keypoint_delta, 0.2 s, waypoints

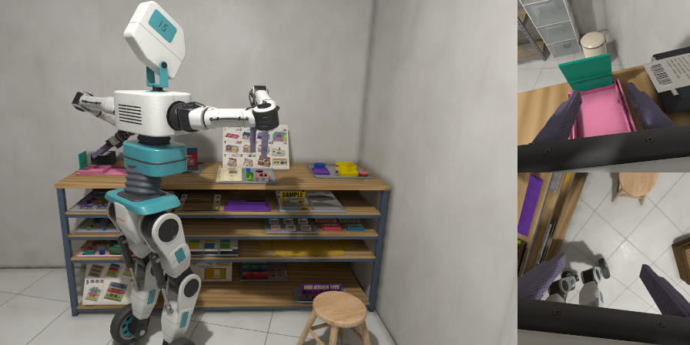R 6 326 1567, 0 100 0, 35 0 -94, 128. L -928 460 2072, -80 60 4, 5 0 100, 78. Base. Camera 565, 1 26 97, 100 -2 0

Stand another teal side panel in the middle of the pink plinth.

R500499499499501500500501500 L543476534542530491520529583 B500500500
